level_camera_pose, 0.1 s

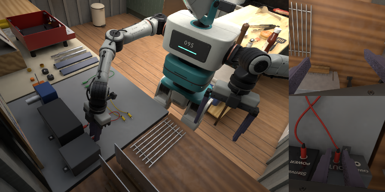R -162 722 439, -14 98 -15, 69 -1 -72, 25. L 298 507 364, -10 98 -18, 88 0 -48, 128. Base. Camera 775, 6 71 70, 100 -9 0
R459681360486598485569499428025 L574627341490598482588500452128 B500500500

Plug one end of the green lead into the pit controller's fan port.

R460678360
